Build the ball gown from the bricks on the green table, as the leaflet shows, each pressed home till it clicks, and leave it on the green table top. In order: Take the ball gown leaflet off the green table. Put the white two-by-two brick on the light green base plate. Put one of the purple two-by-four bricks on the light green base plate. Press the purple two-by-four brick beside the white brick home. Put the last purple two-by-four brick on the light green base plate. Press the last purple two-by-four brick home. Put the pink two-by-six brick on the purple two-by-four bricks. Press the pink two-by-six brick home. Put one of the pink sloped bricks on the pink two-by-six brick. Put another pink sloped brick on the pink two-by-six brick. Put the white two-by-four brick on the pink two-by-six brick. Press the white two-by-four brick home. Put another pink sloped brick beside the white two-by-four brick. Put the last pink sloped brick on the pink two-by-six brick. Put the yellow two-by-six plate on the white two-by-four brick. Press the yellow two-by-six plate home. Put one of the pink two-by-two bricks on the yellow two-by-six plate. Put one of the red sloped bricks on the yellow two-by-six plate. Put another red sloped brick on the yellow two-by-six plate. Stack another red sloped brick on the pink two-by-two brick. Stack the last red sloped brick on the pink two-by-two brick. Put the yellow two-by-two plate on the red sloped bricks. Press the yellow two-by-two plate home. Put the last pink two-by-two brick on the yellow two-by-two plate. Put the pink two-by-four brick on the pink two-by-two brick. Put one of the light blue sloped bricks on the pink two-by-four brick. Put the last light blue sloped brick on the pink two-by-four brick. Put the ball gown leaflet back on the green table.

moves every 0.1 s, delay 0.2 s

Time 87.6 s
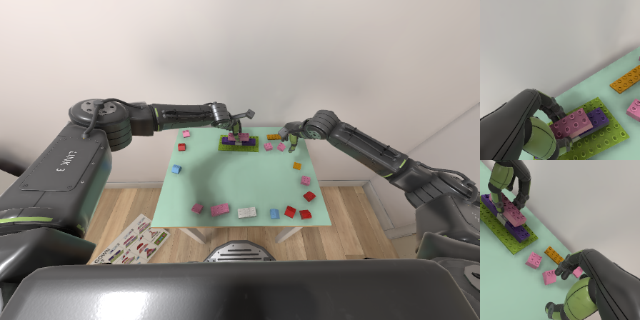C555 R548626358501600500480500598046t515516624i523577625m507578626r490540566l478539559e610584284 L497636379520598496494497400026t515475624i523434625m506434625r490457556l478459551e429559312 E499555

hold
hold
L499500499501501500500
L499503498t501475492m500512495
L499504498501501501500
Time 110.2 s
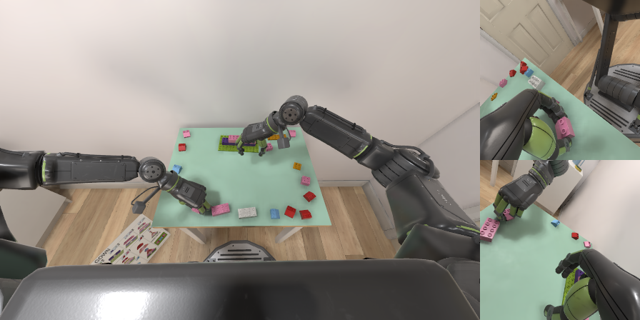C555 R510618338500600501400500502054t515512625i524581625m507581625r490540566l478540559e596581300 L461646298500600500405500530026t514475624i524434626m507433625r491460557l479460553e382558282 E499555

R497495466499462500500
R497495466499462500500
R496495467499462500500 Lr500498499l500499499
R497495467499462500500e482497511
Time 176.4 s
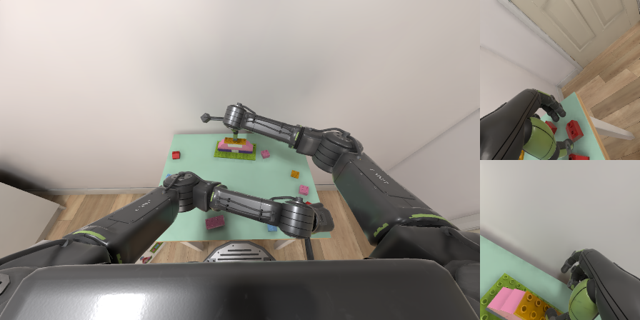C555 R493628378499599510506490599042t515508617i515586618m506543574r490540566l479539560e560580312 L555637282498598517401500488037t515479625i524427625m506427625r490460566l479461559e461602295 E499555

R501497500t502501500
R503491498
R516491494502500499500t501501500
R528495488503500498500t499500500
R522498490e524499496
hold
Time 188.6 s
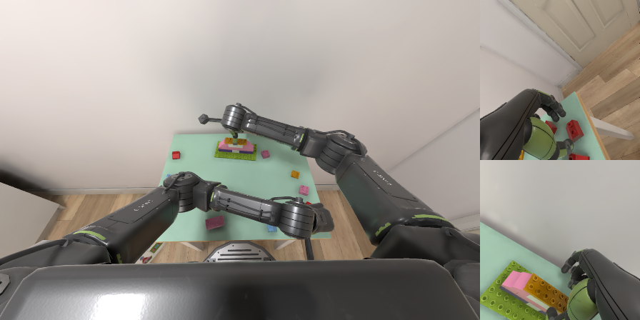C555 R494625370500600505509495599041t513509617i515585618m506544573r490541563l478540556e562581311 L555637281498598517401500488037t515479625i524427625m506427625r490460566l479461559e461602294 E499555

R501502512504500499500r500500502l500500502
R500501506503499500500
hold
hold
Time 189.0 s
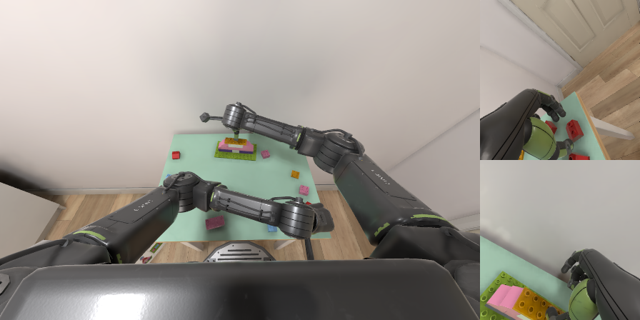C555 R495626377501599512509488599041t515509617i515585618m506543574r490541566l478540559e561581311 L555637281498598517401500488037t515479625i524427625m506427625r490460566l479461559e461602294 E499555

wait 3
R499499499
hold
hold
R499501499
R499503499
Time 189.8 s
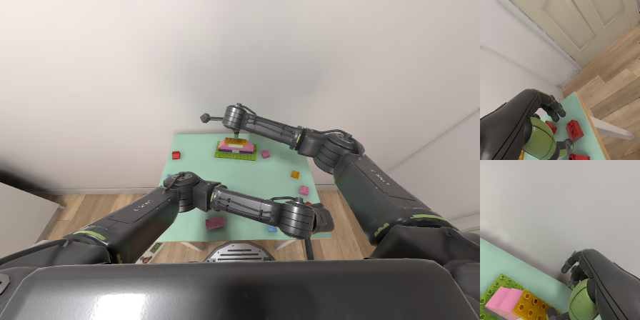C555 R495626376501599512508488599041t515509617i515585618m506543574r490541566l478540559e561581311 L555637281498598517401500488037t515479625i524427625m506427625r490460566l479461559e461602294 E499555

R500504499
R500504499
R501504499
R501505499
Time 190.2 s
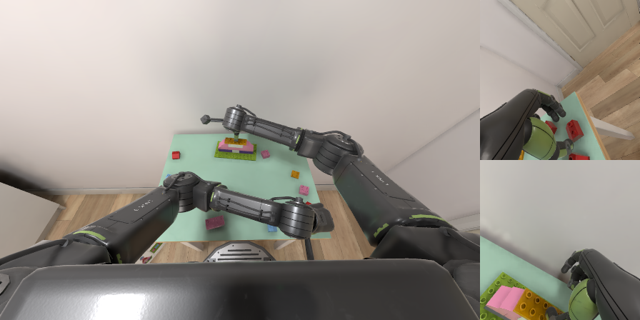C555 R495628377501599512508488599040t515509617i515585618m506543574r490541566l478540559e561582311 L555637281498598517401500488037t515479625i524427625m506427625r490460566l479461559e461602294 E499555

R501507499
R501509499e500501500
R502511499t501498501
R503513499
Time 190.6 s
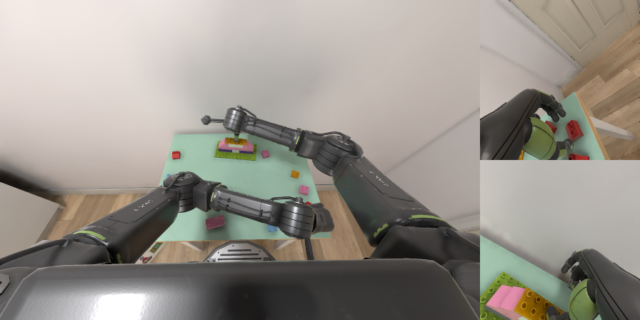C555 R495628377501599512508488599039t514510616i515585618m506543574r490541566l478540559e561582312 L555637282498598517401500488037t515479625i524427625m506427625r490460566l479461559e461602295 E499555

R503515499
R503518499t501496502
R503520499
R504522500t502495503
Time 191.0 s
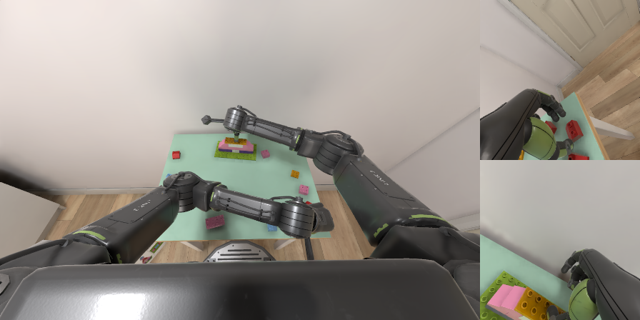C555 R495629377500599511508489599038t514511615i515585618m506543574r490541566l478540559e561582312 L555637282498598518401500488037t515479625i524427625m506427625r490460566l479461559e461602296 E499555

R505524500t502494503
R505526500t503493504
R506528500
R500501502500500500500t503493504
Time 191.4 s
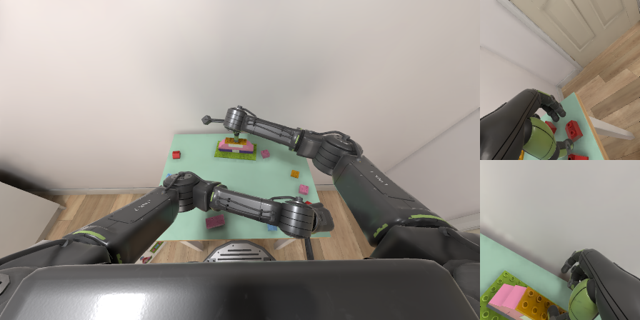C555 R494629378500599511508489599038t514511615i515585618m506543574r490541566l478540559e561582313 L555637282498598518401500488037t515479625i524427625m506427625r490460566l479461559e461602296 E499555

Rt504492504
Rt501493502
Rt500500501
R500505497t500502500
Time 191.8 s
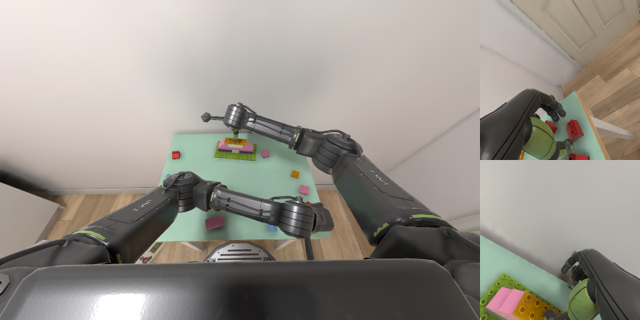C555 R494628377499600509508491599045t515504618i515585618m506543574r490541566l478540559e560581311 L555637282498598517401500488037t515479625i524427625m506427625r490460566l479461559e461601294 E499555

hold
Rt501501500
Rt501501500
hold
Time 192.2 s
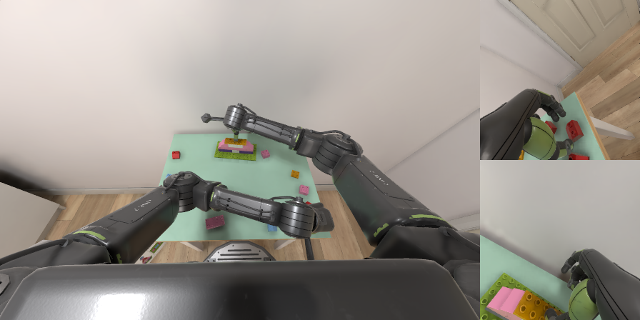C555 R494628377499600510508490599042t515507618i515585618m506543574r490541566l478540559e561581312 L555637282498598517401500488037t515479625i524427625m506427625r490460566l479461559e461602295 E499555

Rt502501499
Rt502502499
hold
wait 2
R509491496500497499500t501501499i500498497
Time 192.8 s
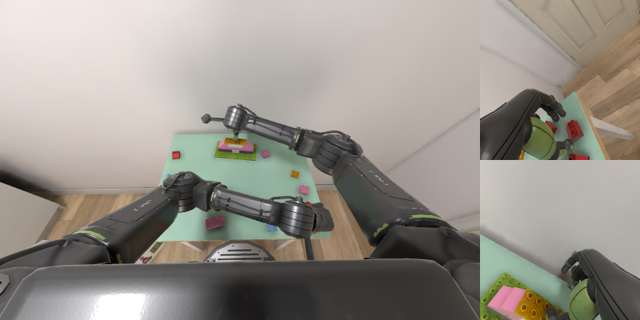C555 R494628377499599510508490599041t515509616i515585618m506543574r490541566l478540559e561582312 L555637282498598517401500488037t515479625i524427625m506427625r490460566l479461559e461602295 E499555

R520481490499493499500t500504497i500497498
R536485482498487500500t499505500i500496500m500500499r500500499l501500499e552492493
R550500474496482500500t500508499i501493500m500500497r500500497l501500497
R556511471495480499500t499500499i500501500m500500501r500499500l501499501
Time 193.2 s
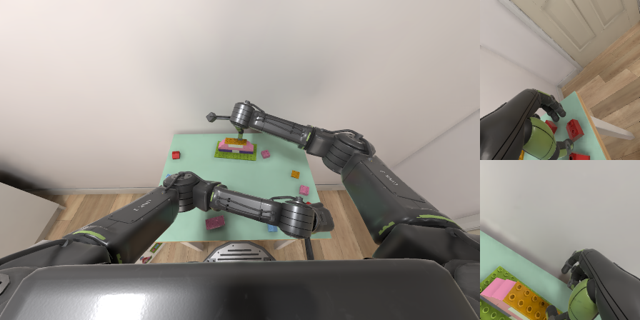C555 R503624373499600508497492600036t516512615i515583616m506543574r490541566l478540559e574579310 L555637281498598517401500488037t515479625i524427625m506427625r490460566l479461559e462601294 E499555

R553517472495481498500t500500499i500499499m500500501l500500501
R538521480496486499500t500502500i500497499m500500498r500501498l500500499
R522521488497491499500t500504500r500500497l501500497
R509513494i500496499r500500497l501500497
